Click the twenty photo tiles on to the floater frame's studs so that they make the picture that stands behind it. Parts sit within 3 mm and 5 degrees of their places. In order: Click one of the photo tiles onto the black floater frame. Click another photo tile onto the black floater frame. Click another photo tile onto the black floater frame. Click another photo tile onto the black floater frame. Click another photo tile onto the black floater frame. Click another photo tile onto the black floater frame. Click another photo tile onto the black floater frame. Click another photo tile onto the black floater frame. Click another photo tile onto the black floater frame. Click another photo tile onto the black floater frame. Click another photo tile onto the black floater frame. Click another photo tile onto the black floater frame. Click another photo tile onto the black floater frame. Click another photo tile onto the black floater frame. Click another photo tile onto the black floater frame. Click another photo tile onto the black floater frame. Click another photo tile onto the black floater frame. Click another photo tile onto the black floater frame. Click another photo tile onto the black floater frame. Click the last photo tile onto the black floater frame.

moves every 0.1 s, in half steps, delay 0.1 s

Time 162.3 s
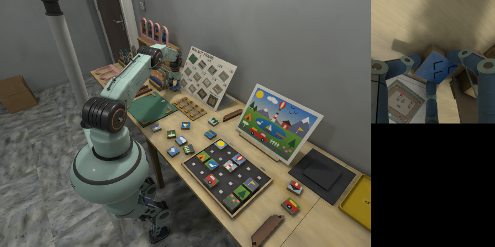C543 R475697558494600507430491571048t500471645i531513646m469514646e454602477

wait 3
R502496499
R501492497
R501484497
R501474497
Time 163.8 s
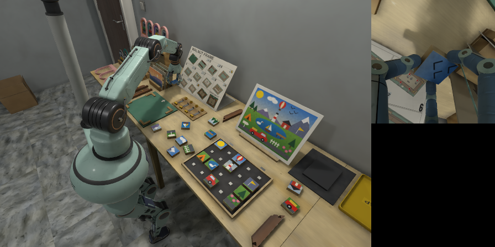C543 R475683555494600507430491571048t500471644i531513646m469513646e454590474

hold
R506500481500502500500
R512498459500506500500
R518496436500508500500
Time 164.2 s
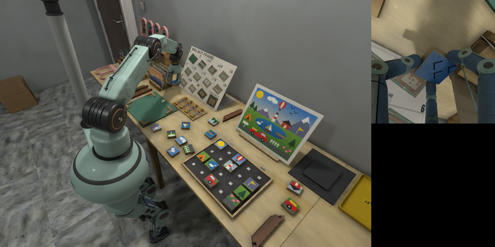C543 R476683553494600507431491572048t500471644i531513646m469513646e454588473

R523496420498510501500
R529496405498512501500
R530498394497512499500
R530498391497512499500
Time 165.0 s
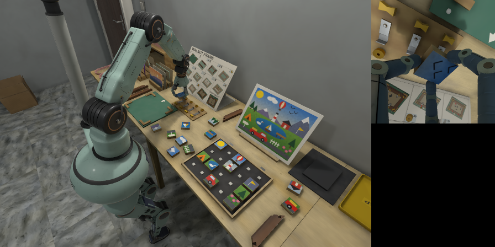C543 R488682510496600507445491583048t500471644i531513646m469513646e461560453

R530502391498514501500
R532502390497514499500
R533502392497512499500
R532504390497512499500
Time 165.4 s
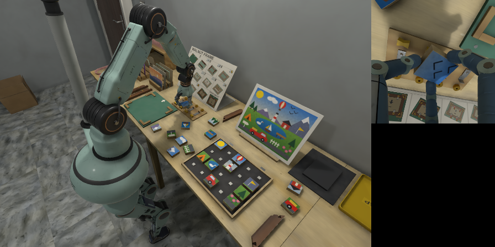C543 R495683486497600508454491588048t500471644i531513646m469513646e465551441

R531504393497512499500
R532502390497512499500
R533502392499512498500
R531502395499512498500
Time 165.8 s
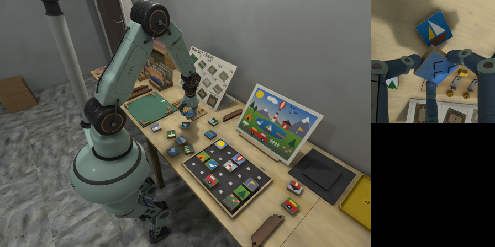C543 R501683462498600508462492592048t500471644i531513646m469513646e469546430

R526502405497512499500
R524502417497510499500
R519506433497508499500
R510526463
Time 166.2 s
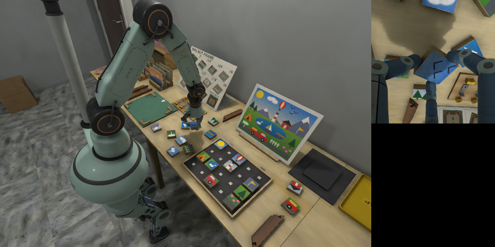C543 R507684442499600508469492595048t500471644i531513646m469513646e473544420

R504546486500502500500
R502548499
R501540502
R498528501
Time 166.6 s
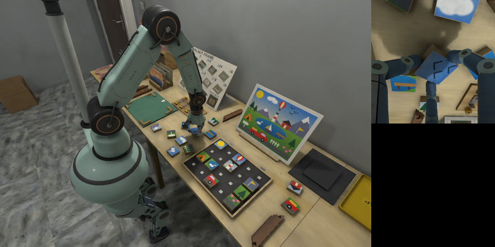C543 R507692439499600508471492595048t500471644i531513646m469513646e479549420

R500520500
R500514500
R500510500i490498498
Rt500498501i493500499m507500499
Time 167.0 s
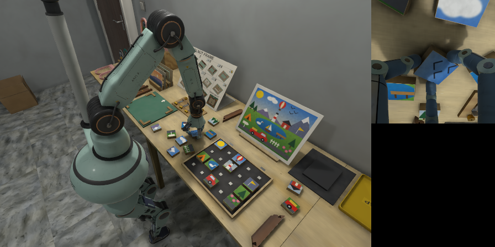C543 R507697439499600507471493595048t500471644i531513646m469513646e482552422

Rt500492502i500504500m500504500
Rt500488502i504506501m496506501
Ri505507501m495507501
Ri504506501m496506501
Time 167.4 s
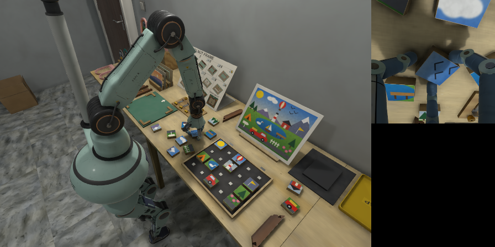C543 R507697439499600508471492595059t500463646i533517646m467517646e482553422

Ri502503500m498503500
Rm500501500
hold
R500496500i500499500m500499500
R500490500
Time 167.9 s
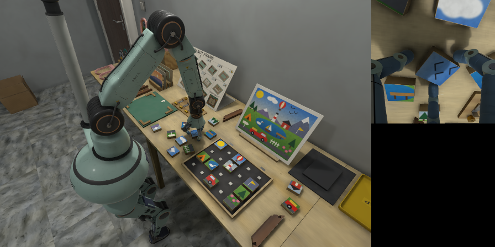C543 R507697439499600507471493595066t500459647i536521647m464521647e482553422

R500478500
R501470502
R498466505496508500500
R497468506491514500500
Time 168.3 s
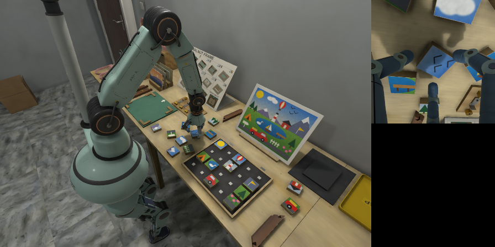C543 R507692439499600507472493596066t500459647i536520647m464520647e479550421

R497474506490514498500
R497484504493512499500
R499492503496508500500
R501496502
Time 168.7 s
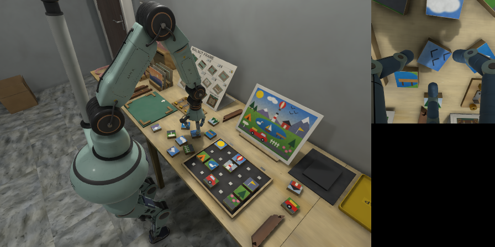C543 R507687440500600501481499598066t500459647i536520647m464520647e475546421

R500498500498502501500
R500500500
R500500500500500500500
hold
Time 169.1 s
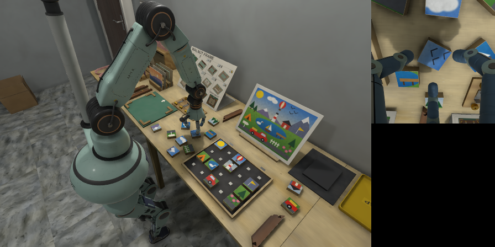C543 R507687440500600500482500598066t500459647i536520647m464520647e474546422

R500502500
R498516501500498500500
R499530503500496500500
R499532503500496500500
R498526501
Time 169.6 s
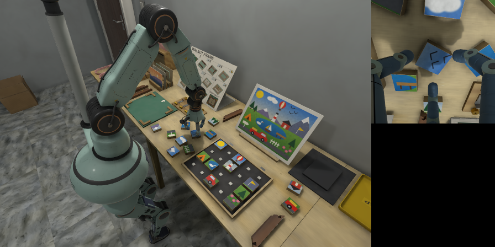C543 R507691441500600500481500598066t500459647i536520647m464520647e476548423

R499520498
R500512500
hold
hold
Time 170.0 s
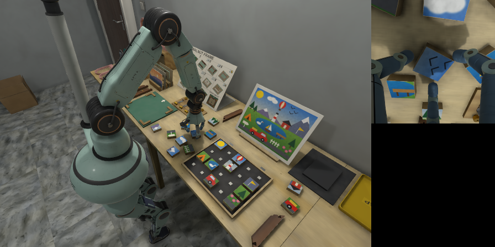C543 R506694441500600500480500598066t500459647i536520647m464520647e479551425

Rt500506500i495497500m506497500
Rt500512500i490494500m511494500
Rt500512500i489494500m511494500
Rt500501500i498499500m502499500
Rt500504499i493497498m507496498
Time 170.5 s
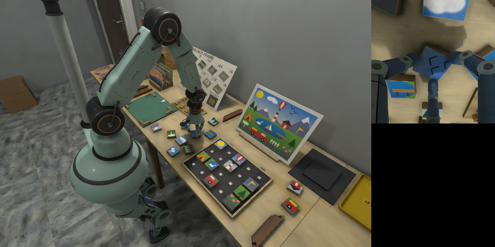C543 R506694441500600500480500598048t500469647i529516647m472516647e479551425

Rt500507498i490495497m510494497
Rt500509498i489494497m511494496
Rt500507498i488494496m513494496
Ri487494496m514494495
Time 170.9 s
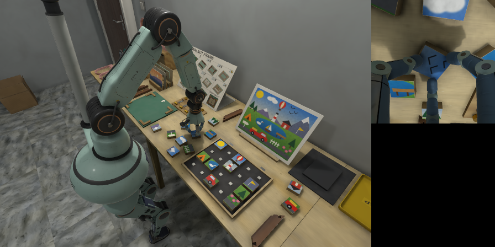C543 R506694441500600500480500598043t500474646i528514647m472514647e479551425

hold
R500500500
R500498500
R500496500t500506498
R500490500
R500482500
R499472498
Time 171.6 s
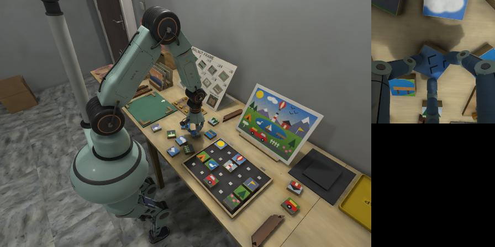C543 R506693441500600500480500598043t500474646i528514647m472514647e478550424

R500468500
R500472500
R500480500
R502488499
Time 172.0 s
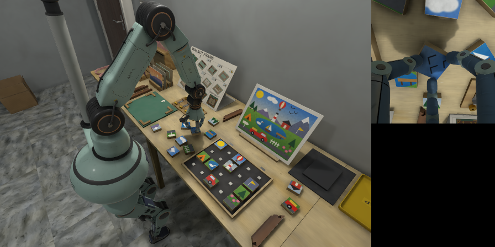C543 R506687441500600500480500598043t500474646i528514647m472514647e474546422

hold
R500498500
hold
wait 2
R515496485500508500500
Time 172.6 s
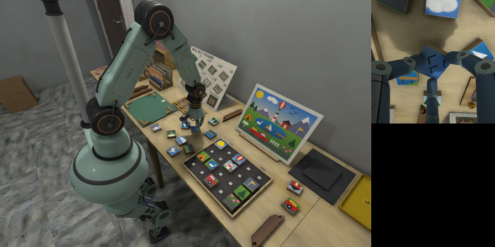C543 R506685441500600500480500598043t500474646i528514647m472514647e473545421

R533492469500516500500
R552490452500526500500
R565488438500534500500
R578488425500540500500
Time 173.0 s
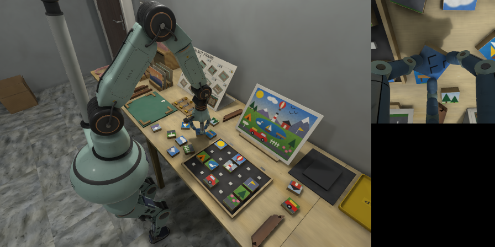C543 R515684433500600500495500600043t500474646i528514647m472514647e476545417

R585490417500546500500
R588496415499548498500
R588498415499546498500
R588500415499546498500
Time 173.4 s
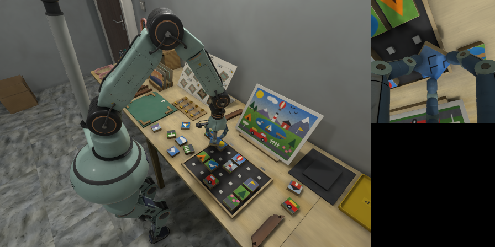C543 R533682415500600501529500596043t500474646i528514647m472514647e483548408

R587502413498548501500
R588506415498548501500
R588510415499546498500
R578514425499540498500
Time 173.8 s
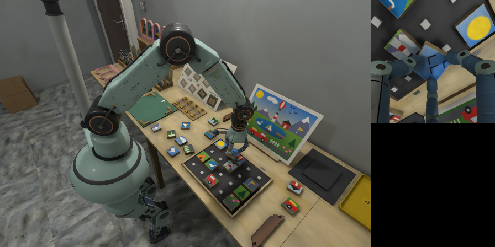C543 R552683396499600500561500579043t500474646i528514647m472514647e492556398

R564516437499534498500
R550516453499526498500
R534512466499518498500
R519506481499510498500
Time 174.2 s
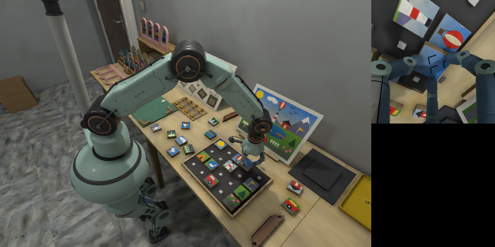C543 R565686383499600500578500563043t500474646i528514647m472514647e500566390

R510502493499506498500
R504500498
hold
hold
R501510502
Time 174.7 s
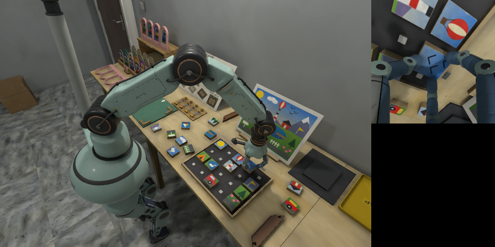C543 R567687381500600500580500560043t500474646i528514647m472514647e501568389

R501518502
R501516502
R501512502
R500512500
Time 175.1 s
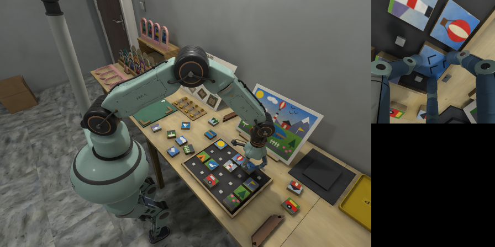C543 R567689381500600500580500560043t500474646i528514647m472514647e502569389

R500512500
R500516500
R500520500
R498522501
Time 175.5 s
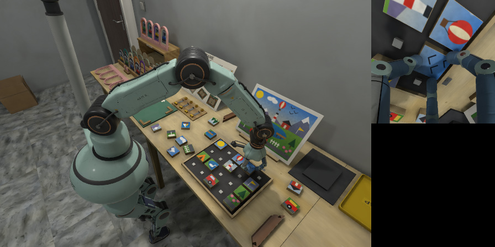C543 R567692381500600500580500560042t500474645i529514647m473513646e503571389

R500526500
R500528500
R500526500
R500516500
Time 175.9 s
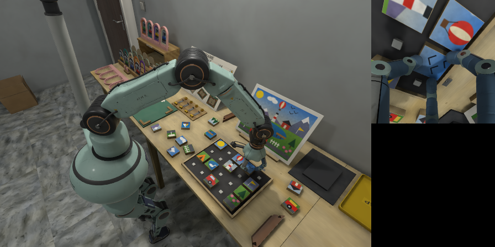C543 R567692381501600500580500560042t500474645i529514646m473513646e504572389

R500506500
R500500500
R500496500
R500496500
R500496500
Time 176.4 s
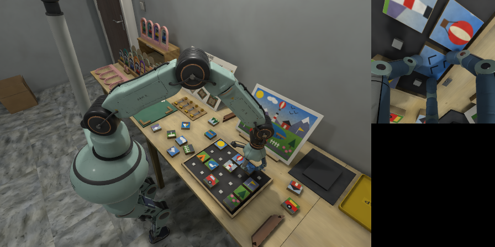C543 R567692381500600500580500560042t500474645i529513647m473512646e503571389

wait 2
Rt500503498i488496496m511497496
R500496500t500496500i495501498m504501498
Rt500488501i504505500m495506500
R500496500t500485502i507507500m492508500
Ri508508500m491508501
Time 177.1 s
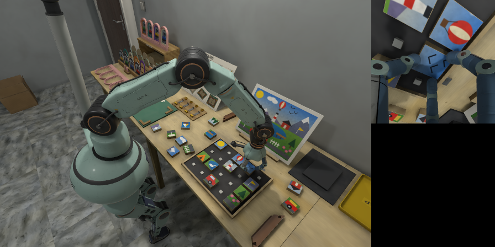C543 R567691381500600500580500560049t500467646i529516646m472515646e503571389

Ri505504500m494504500
Rt500498500
hold
R500500500
R500496500
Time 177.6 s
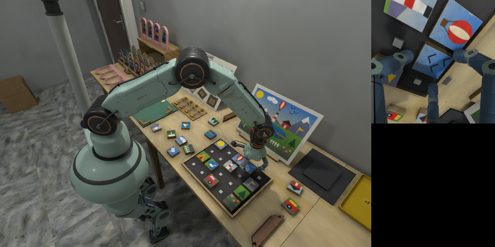C543 R567691381500600500580500560066t500459647i536521647m464521646e503571389

R500486500
R500476500
R506462506
R517444518
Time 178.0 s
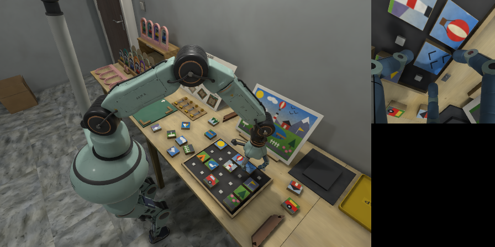C543 R567687382500600500580500560066t500459647i536521647m464521646e502569389

R528448535
R541466551
R543486552
R535496540
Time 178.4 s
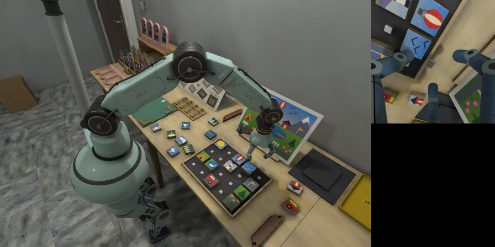C543 R574678390500600500580500560066t500459647i536521647m464521646e501568392

R522500525
R512500514
R506500506
hold
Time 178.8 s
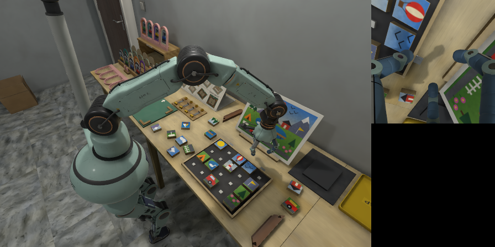C543 R579678395500600499580500560066t500459647i536521647m464521646e504572395

hold
R500500500
hold
B500499500
B499495500
B498490500
B497485500
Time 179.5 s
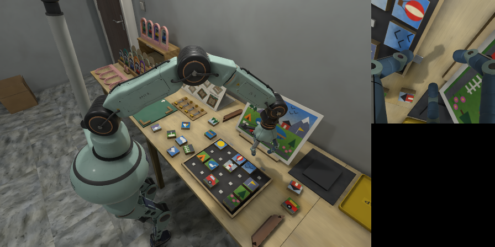C543 R579678394500600499580500560066t500459647i536521647m464521646e504572394

B496480500
B495475500
B495471500
B494469500
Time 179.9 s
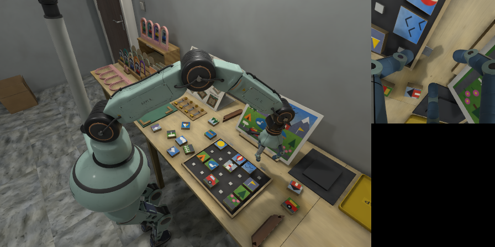C543 R583678385500600500580500560066t500459647i536521647m464521646e507572386

B494466500
B493464499
B493463499
B493464500
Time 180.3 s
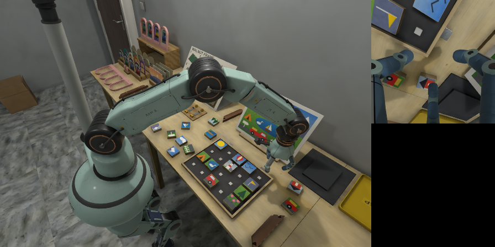C543 R588678370500600500580500560066t500459647i536521647m464521646e512572372

B494465500
B494466500
B494468500
B494471500
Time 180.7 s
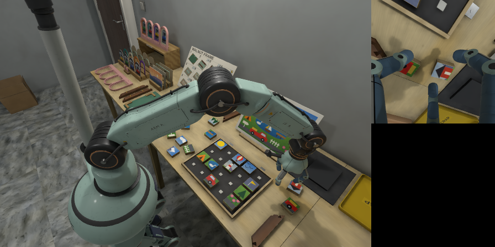C543 R594678356500600500580500560066t500459647i536521647m464521646e518572358

B495475500
B496479500
B497484500
B498489500
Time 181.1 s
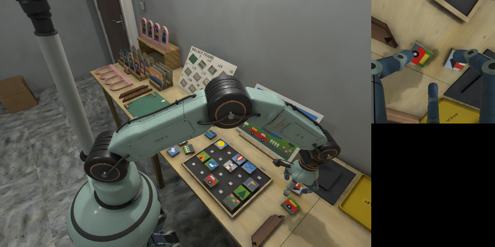C543 R598678346500600500580500560066t500459647i536521647m464521646e522572347

B499494500
hold
hold
R501500484500506500500
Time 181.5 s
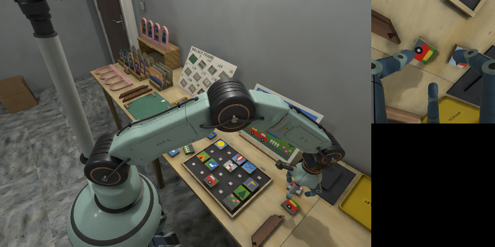C543 R599678344500600500580500560066t500459647i536521647m464521646e523572344

R498504467500510500500
R499522469500508500500
R499538480500506500500
R500540491
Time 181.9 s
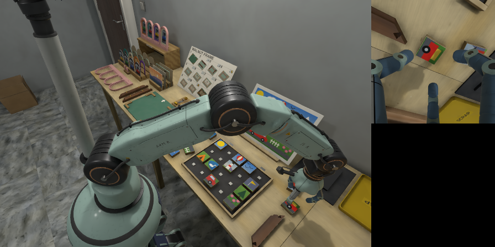C543 R598681338500600500583500555066t500459647i536521647m464521646e524573341

R500530496500502500500
R501518497
R499510498
hold
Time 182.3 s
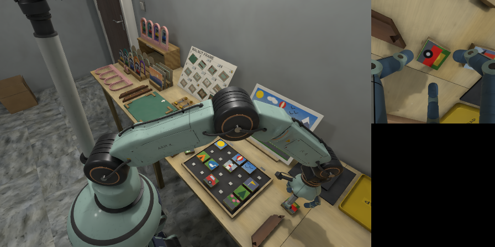C543 R598687337500600500584500554066t500459647i536521647m464521646e526577341

hold
hold
R500514500500502500500
R500528500
R500532500500502500500
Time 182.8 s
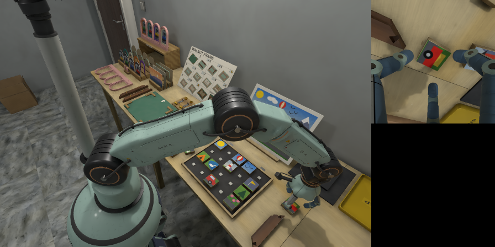C543 R598688337500600500584500554066t500459647i536521647m464521646e526577341

R502526499
R500518500
R500510500
R500506500
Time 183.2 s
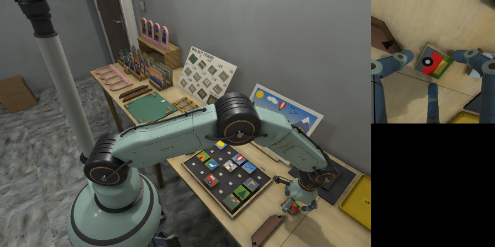C543 R598694337500600500585500553066t500459647i536521647m464521646e528581340

hold
hold
Rt500512500i490494500m510494500
hold
Rt500512500i490494500m510494500
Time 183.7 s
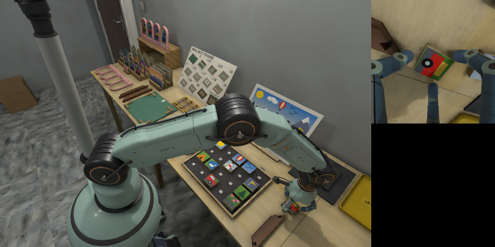C543 R598694337500600500585500553063t500461647i534520647m465520646e528581340

Ri495497500m504498500
Rt500503500i495497500m500501500
Rt500503498i495497498m505498498
Rt500506498i491495497m509495497
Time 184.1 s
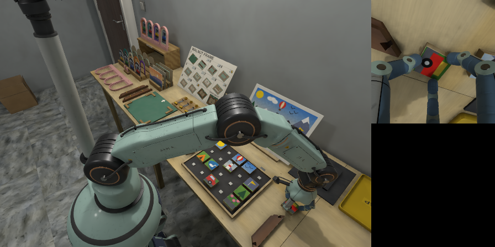C543 R598694337500600500585500553045t500472647i527516647m471516647e528581340

Rt500508497i488493495m513493496
Rt500506498
hold
R500500500
hold
R500498500
R500496500
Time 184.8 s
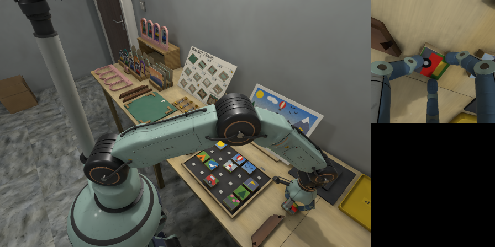C543 R598694337500600500585500553042t500475646i527514647m472515647e528581340

R500492500
R500486500
R500478500
R500470500
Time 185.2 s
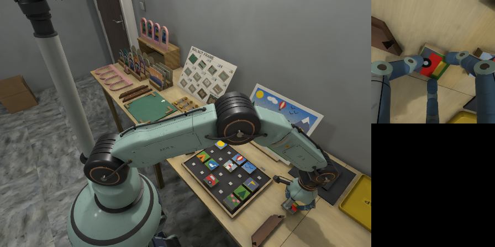C543 R598692337500600500585500553042t500475646i527514647m471515647e527580340

R500468500
R500476500
R500484500
R500492500
